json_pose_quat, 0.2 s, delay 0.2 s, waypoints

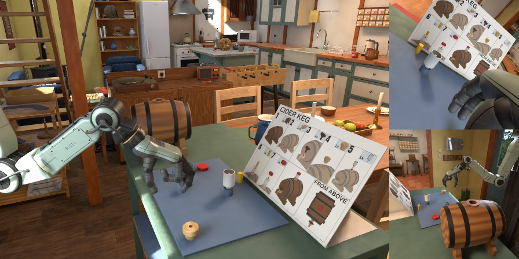R 553 -240 127, 5 -7 -100, 95 -30 7, 63, tips 20 15 149, 30 97 150, 8 97 150, -13 49 79. Camera 316 -917 569, 40 84 -36, 90 -43 -1
{"arm": {"position": [0.553, -0.240, 0.127], "rotation": [0.045, 0.805, 0.592, -0.001], "gripper": 0.063, "thumb": [0.020, 0.015, 0.149], "index": [0.030, 0.097, 0.150], "middle": [0.008, 0.097, 0.150], "ring": [-0.013, 0.049, 0.079]}}

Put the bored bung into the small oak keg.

{"arm": {"position": [0.576, -0.319, 0.103], "rotation": [0.006, 0.874, 0.487, 0.000], "gripper": 0.064, "index": [0.030, 0.098, 0.150], "ring": [-0.013, 0.048, 0.079]}}
